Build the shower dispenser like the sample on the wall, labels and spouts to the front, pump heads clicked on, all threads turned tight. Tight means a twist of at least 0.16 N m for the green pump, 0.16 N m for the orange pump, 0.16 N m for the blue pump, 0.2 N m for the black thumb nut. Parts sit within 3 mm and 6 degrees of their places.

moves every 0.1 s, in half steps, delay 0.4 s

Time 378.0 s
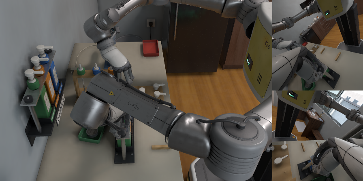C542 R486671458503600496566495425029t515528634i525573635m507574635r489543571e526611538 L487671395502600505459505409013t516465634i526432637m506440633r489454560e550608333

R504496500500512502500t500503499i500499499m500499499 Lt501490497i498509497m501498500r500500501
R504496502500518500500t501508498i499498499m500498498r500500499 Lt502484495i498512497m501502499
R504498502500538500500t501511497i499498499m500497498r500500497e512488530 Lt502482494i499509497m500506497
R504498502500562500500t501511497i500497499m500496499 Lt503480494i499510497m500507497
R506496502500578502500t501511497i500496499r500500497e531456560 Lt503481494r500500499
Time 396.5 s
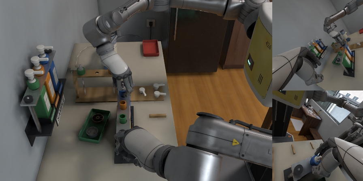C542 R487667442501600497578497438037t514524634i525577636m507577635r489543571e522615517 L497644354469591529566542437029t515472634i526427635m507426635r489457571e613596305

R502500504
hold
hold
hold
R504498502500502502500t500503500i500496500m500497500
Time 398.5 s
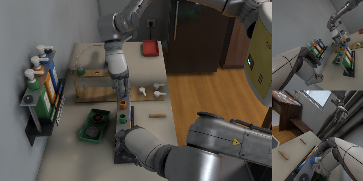C542 R487667443501600500503500400024t515530634i526570635m506570635r489543565e529599542 L498644354469591529565542437029t515472634i526427635m507426635r489457571e613595305

R506500502500586502500t502525492i498487496m500489496
R502498502500600504500t501524492r500501499
R502498500500608504500t501523492r500502499
R502498500500610502500t501523493i498487496m500489496e479502422
R502498500500610502500t501522493i498488496m500490496e483488402
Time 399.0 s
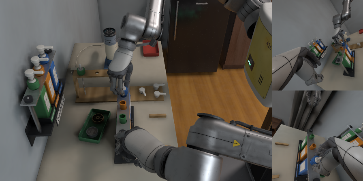C542 R488667443501600500439500421024t515530634i525570635m506571635r489545561e533589542 L498644353469591529565542437029t515472634i526427635m507426635r489457571e612595305

R500498500502610500500t501522493
R502498500502610500500t501522493e492490382
R504498500502604500500t501522493e498490386
R504498500504586500500t501523493m499489496e503490402
R504498500504560500500t501524492i498487496
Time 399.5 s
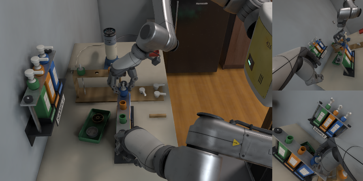C542 R487667442499600499400499504024t515530634i526570635m507571635r489547560e528589524 L498644354469591529565542437029t515472634i526427635m507426635r489457571e612595305

R504498502502530500500t501524492
Rt501524492
Rt501524492
Rt501524492
R502498502500496500500t501515496i498492498m500493498
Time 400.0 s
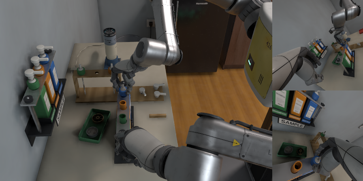C542 R487667442499600500429499570024t515530634i526570635m506571635r489547560e528587505 L498644353469591529565542437029t515472634i526427635m507426635r489457571e612595305

R502498502500490500500t500503500i500499500m500499500
R502498502500478500500t500499500i500501500m500501500
R502498502500456500500
R502498504500434500500t500500499i500501500m500501500e501496558
R502498504500410500500t500499500m500501500
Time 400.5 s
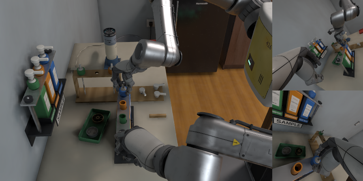C542 R487667442499600501428499570025t515530634i526570635m506571635r489547560e528587506 L498644353469591529565542437029t515472634i526427635m507426635r489457571e612595305

R502498504498396500500t500497500i500503500m500504500e505508600
R502498504498390500500t499496500i500505500m500505500r500498504
R502498504498388498500t500498500m500503500r500499505e511520602
R502500504498388498500i499502500r500499506
R502498504496394500500r500499506e517502564
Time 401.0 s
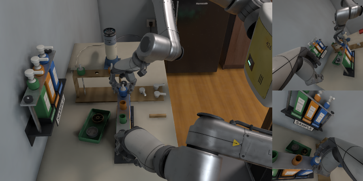C542 R487667442499600501401499512031t515526634i526573636m506574635r489547560e529587523 L498644354469591529565542437029t515472634i526427635m507426635r489457571e612595305

R502498504496410500500r500499505
R500496502498424500500r500498504e514466500
R500496502498430500500r500499502
R498494502498434500500e496506494
R498496502498438500500e478570516
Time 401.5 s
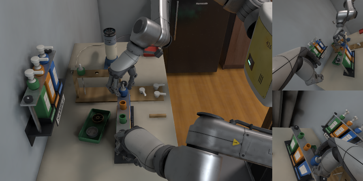C542 R488667442499600500426499433036t514524634i526577636m506577636r489545568e533587541 L497644354469591529566542437029t515472634i526427635m507426635r489457571e612595305

R502500504500436498500e468614524
R502500506500426498500
R502498504500410500500
R504498500500396500500
R504498498500390498500
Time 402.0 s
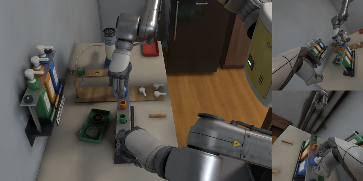C542 R487667442500600499477499403036t514524634i525577636m506577636r489543571e531595543 L498644353469591529565542437029t515472634i526427635m507426635r489457571e612595305

R504500500502388498500e474544376
R504500502502388500500e482514360
R504498502502404500500
R504496502502430500500
R504498504504460500500
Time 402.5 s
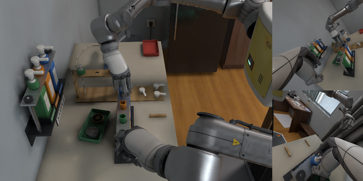C542 R487667442501600498558498419036t514524634i525577636m506577636r489543571e523615526 L498644353469591529566542437029t515472634i526427635m507426635r489457571e613595305

hold
R502498504504496502500
hold
hold
R502498502t500502501i500496500m500496500
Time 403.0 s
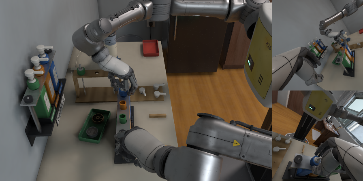C542 R487667442502600499595498469036t514524634i525577636m506577636r489544571e522616508 L498644354469591529565542437029t515472634i526427635m507426635r489457571e613596305

R500500502500504500500t501504501i500494500m500495500e500496490
R500500502500508500500t501504500i500494500m500495500
R502498504500516500500t501506500i500496500m500495500
R504498504500532500500t501508498i500496499m500497499
R504498504500552502500t501516495i499492497m500494497r500500497
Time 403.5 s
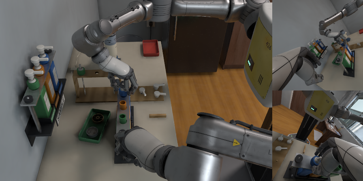C542 R487667442502600500595499470033t514525634i525575636m506575636r489544571e522615507 L498644353469591529565542437029t515472634i526427635m507426635r489457571e613595305

R502498504500576502500t502524492i498488496m500490495e505488586
R504498504500598500500t502526491i498486496m500488495r500500497
R504498504498608500500t503529489i498485495m500487494r500500497e520468612
R504498504496610502500t503529490r500500497
R504496504498606502500t503528490i497485495m499487495r500500497e531430574
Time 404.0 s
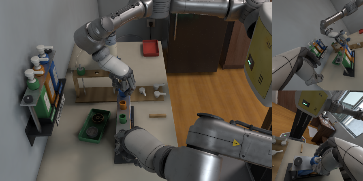C542 R487667442501600500582500443025t515530634i526571635m506571635r489544569e522613520 L497644354469591529565542437029t515472634i526427635m507426635r489457571e612595305

R504498502498600502500t503529489r500501497
R504498500498588502500t503529489r500501497e534396510
R504498502496576502500t503529489r500501497
R504498502498568502500t502528490r500501498e520438488
R508498502500572500500t502528490e500510512
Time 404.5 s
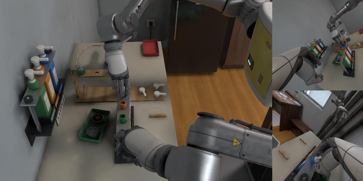C542 R487667443501600501495501400024t515530634i526571635m506571634r489544564e529598541 L498644354469591529565542437029t515472634i526427635m507426635r489457571e613595305

R506500502498584500500t502528490r500502499e484554516
R500498502498598502500t502528490
R502498500500604502500t502528490
R504498498500608502500t502528490e479500422
R504498498502610502500t502527490
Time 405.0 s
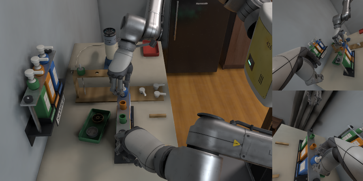C542 R488667443501600500439501421024t515531634i526571635m506571635r489545561e532590543 L498644353469591529565542437029t515472634i526427635m507426635r489457571e612595305

R502498500502612502500t502527490e486484388
R502498500502610500500t502528490
R502498500502604500500t502528490e498488386
R504498500504586500500t502528490e503488400
R504496502504562500500t502528490
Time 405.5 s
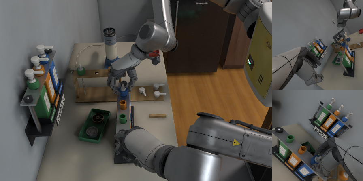C542 R487668442499600499400499502024t515531634i526571635m506571635r489547560e528590525 L498644353469591529566542437029t515472634i526427635m507426635r489457571e612595305

R504496502502532500500t501527490
R502498502502512500500t501527490
Rt501527490
Rt501527490
R504498502500498500500t501518494i499490497m500492497
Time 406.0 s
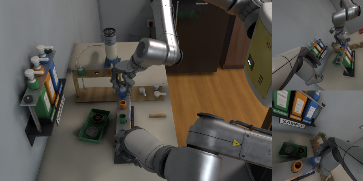C542 R487668442499600500428499569024t515531634i526571635m506571635r489547560e528588507 L498644353469591529565542437029t515472634i526427635m507426635r489457571e612595305

R504498502500490500500t500504499i500498499m500498499
R502496502500478500500t500499500i500501500m500501500
R502498504500458500500
R502498504500436500500i500501500m500501500e501494556
R502498504498412498500t500499500i500501500m500501500
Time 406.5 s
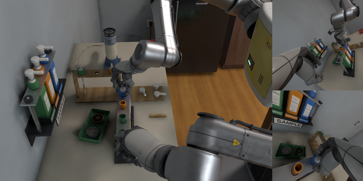C542 R487668442499600501429499570025t515530634i526571635m506571635r489547560e528588506 L498644353469591529565542437029t515472634i526427635m507426635r489457571e612595305

R502498504498398498500t500497500i500504500m500503500
R502500506498390500500t499496500m500504500e509514606
R502500504498388500500i500502500m500503500
R502496502498388500500m500501500r500499501
R502498502498392500500r500498505e515508566
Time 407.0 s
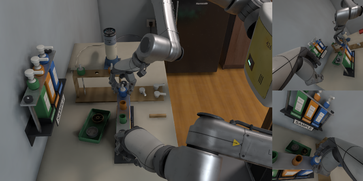C542 R487667442499600500403499523030t515528634i526574635m506573635r489547560e528588523 L498644354469591529565542437029t515472634i526427635m507426635r489457571e612595305

R502498504496408500500m501500500r500497507
R500498504496422498500i500501500r500498507e514466502
R500496502498428498500r500499505
R498492500498432500500r500500504e496506492
R500496500498436500500m500501500e478574516
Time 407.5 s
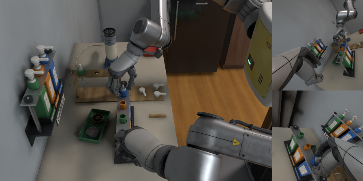C542 R487668442499600501426500433036t514524634i526576635m506577635r489545564e532589542 L498644354469591529565542437029t515472634i526427635m507426635r489457571e612595305

R502500504498434500500e468616522
R500500506500422500500
R502498504500404500500
R504498500500390498500
R504498500502388498500
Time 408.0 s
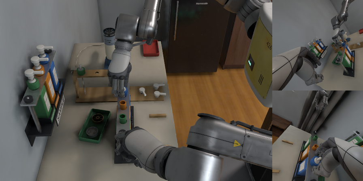C542 R487667442500600499478499402037t514524634i526577635m507577635r489544571e530597543 L498644353469591529565542437029t515472634i526427635m507426635r489457571e612595305

R504500500502388500500
R504500502502388500500e486514360
R504498502502408498500
R504496502504436500500e501494406
R504498504504466500500
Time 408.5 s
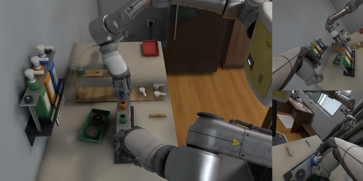C542 R487667442501600499562499421037t514524634i526577635m507578635r489544571e523616525 L497644353469591529566542437029t515472634i526427635m507426635r489457571e613595305

hold
hold
R502498504502500502500
R502498502
hold
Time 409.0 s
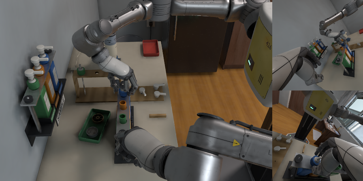C542 R487667442502600499595498470037t514524634i526577635m507578635r489544571e522616507 L498644353469591529565542437029t515472634i526427635m507426635r489457571e612595305

Rt501504500i500496500m500496500
R502498502500504500500i500495500
R502498502500508500500t501504500i500495500m500495500
R502498504500512500500t501503500i500495500m500495500
R504498504500526502500t500500501
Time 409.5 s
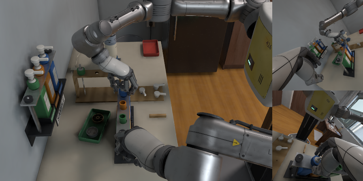C542 R487667442501600500595499470037t514524634i526577635m507577635r489544571e522615507 L498644354469591529565542437029t515472634i526427635m507426635r489457571e613595305

R504498502500544502500t500508498i499497499m500497499r500500499e499498548
R502498504500570500500t502520494i498492497m499493496r500500497e505490578
R502500504498594500500t503531489i498487496m499488495
R504498504498606500500t503529490i498486496m499487495r500500497e518474614
R506498504498610500500t503529490i498484496m500486495r500500497
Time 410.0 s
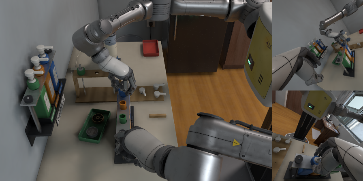C542 R487667442501600500590500457028t515527635i526571636m507571635r489544571e522615514 L498644353469591529565542437029t515472634i526427635m507426635r489457571e612595305

R504498502498606502500t502528490i497484495r500500497e531436582
R504498502498602502500t502528490r500500497
R504498502498594502500t502528490i497485495r500501497e534398522
R504498502496580502500t502528490r500501497e532390490
R504498502498568502500t502528490r500501497
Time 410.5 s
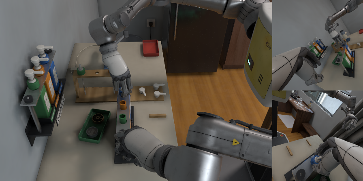C542 R487668443501600501527500404024t515531634i526571635m506571635r489544566e527605539 L498644354469591529565542437029t515472634i526427635m507426635r489457571e613595305

R506498502498566500500t502528490i498486496e510470494
R506500502500574500500t502527490m499487495r500501498
R502500504498586502500t502527490
R502498500498596502500t502527490r499501499
R504498498500604502500t501526491m500488495
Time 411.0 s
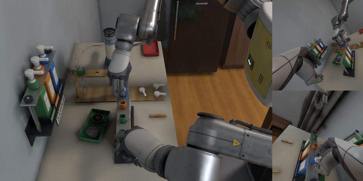C542 R487668442501600500450500414024t515530634i526571635m507571635r489545561e534583540 L498644353469591529565542437029t515472634i526427635m507426635r489457571e612595305

R504498498502608502500t501525491e483492414
R502498498502610500500t501525491
R502498500502610500500t501525491e492482386
R502498500502610500500t501525492
R502498502504598500500t501525492i498487496
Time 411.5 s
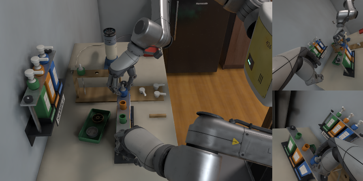C542 R487668442500600499402499481024t515531634i526571635m506571635r488546560e530588532 L498644354469591529566542437029t515472634i526427635m507426635r489457571e612595305

R504498502504578500500t501525492
R504498502504550500500t501525491m500489496
R504498502t501525491
Rt501525492
Rt501525492i497487496
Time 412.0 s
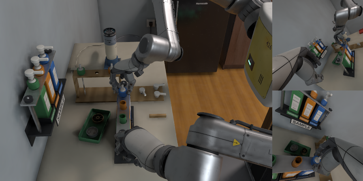C542 R487668442499600499423499563024t515530634i526570635m506571635r488546560e529586508 L498644353469591529566542437029t515472634i526427635m507426635r489457571e612595305

Rt500524492
R502498502500496500500t500512497i499494498m500495498
R502498502500488500500t500500499i501500500m500500501
R502498502500472500500t500499500i501500500m500501500e502492520
R502498504498450500500i500501500
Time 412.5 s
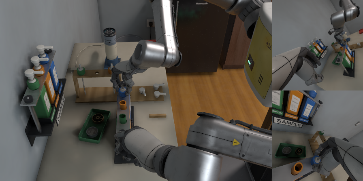C542 R487668442499600501429499571024t515530634i526571635m506571635r488546560e529587505 L498644354469591529565542437029t515472634i526427635m507426635r489457571e612595305

R502498504498426500500t500501500m500501499
R502498504500406500500t500499500i500502500m500502500
R502498504500394500500t499496500i500505500m500505500r500499501e505512602
R502498504498388498500t499495500m500505500r500498505
R502498504498388498500t500497500i499503500m500502500r500499507e513518598
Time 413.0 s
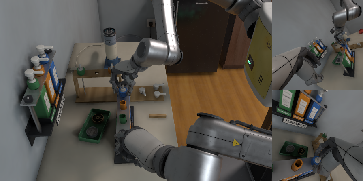C542 R487668442499600500409499542028t515528634i527573636m506573635r488546560e529585514 L498644353469591529565542437029t515472634i526427635m507426635r489457571e612595305

R502498504498388500500r501500507
R502498502496398500500m501499500r501499506e515498552
R502498502496416498500
R500496502498428498500t500501500e512462490
R498496502498434500500r500500501
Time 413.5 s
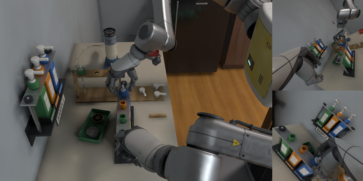C542 R487668442500600501409500458037t514524634i526577636m506578635r488545566e531588537 L498644354469591529565542437029t515472634i526427635m507426635r489457571e612595305

R498494502498436502500e490528504
R502498502498438500500e472594526
R504500504500436498500e466628526
R502500504500420500500e464630495
R502500504500402500500
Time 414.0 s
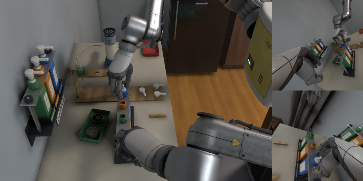C542 R487668442500600500458500409036t514524634i526577636m507577635r489544571e533585539 L498644353469591529565542437029t515472634i526427635m507426635r489457571e612595305

R504498502500392498500
R504496500500388498500
R504498500502388500500e474532368
R504500502502390500500e484506358
R504498502502410500500
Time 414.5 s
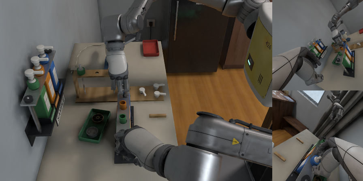C542 R487668443500600499528499404036t514524634i526577636m507577635r489544571e525612536 L497644354469591529566542437029t515472634i526427635m507426635r489457571e613595305

R504496504504438500500
R502498506504468500500
R502498506
hold
hold
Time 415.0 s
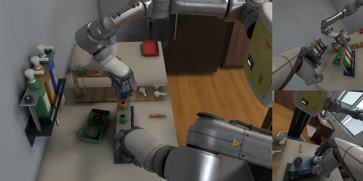C542 R487668442501600498592498461036t514524634i526577636m507577635r489544571e522616510 L498644353469591529565542437029t515472634i526427635m507426635r489457571e613595305

hold
hold
hold
R502500504
hold
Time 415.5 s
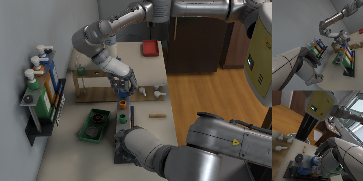C542 R487668442502600500595498470036t514524634i526577636m507577635r489544571e522616507 L498644354469591529565542437029t515472634i526427635m507426635r489457571e613595305

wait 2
Rt500502500i500497500m500498500
R502498502500504500500t501504500i500495500m500495500
R502498502500508500500i500494500
R504498502500516500500t500503500i500494500m500495500e500498510
R504498504500532500500t500499500i500499500m499500500
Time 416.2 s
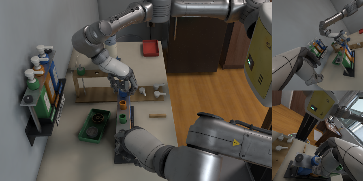C542 R487668443501600500595499470035t514525634i526577636m507576635r489544571e522616507 L498644354469591529565542437029t515472634i526427635m507426635r489457571e613595305

R504498504498550502500t501511497i499495498m499495498r500500499e499492558
R502500504498576502500t502524493i498490497m499490496r500500497
R502498504498598500500t503530490i498486496m500486495
R504498504498608500500t502528491i498486496m500487495r500500497e520470612
R504498504498610500500t502528490i498485495m500485494r500500497
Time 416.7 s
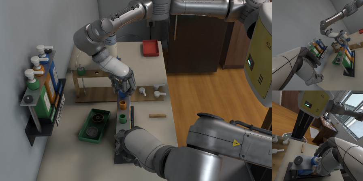C542 R487668442501600500586499449027t515528634i526571635m506572635r489544571e522615515 L498644353469591529565542437029t515472634i526427635m507426635r489457571e613595305

R504498502498604502500t502528490r500500497
R504498500498598502500t502528490r500500497e531416544
R504498500498586502500t502528490r500501497e530398510
R504498502498576502500t502528490r500501497e530396488
R504498502498568502500t502528490r500501497e518438488
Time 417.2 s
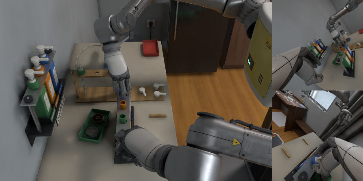C542 R487668443500600500513500401024t515531634i526570635m507571635r489544566e527605540 L498644354469591529565542437029t515472634i526427635m507426635r489457571e613595305

R506500502498572500500t502527490m499486495r500501498e502502508
R504500502498586502500t502527490i497486496e486544510
R502498502498600502500t502527491r499501499
R502498500500606502500t502526491
R502498498500610502500t501525492i497486496m500486495e479498422
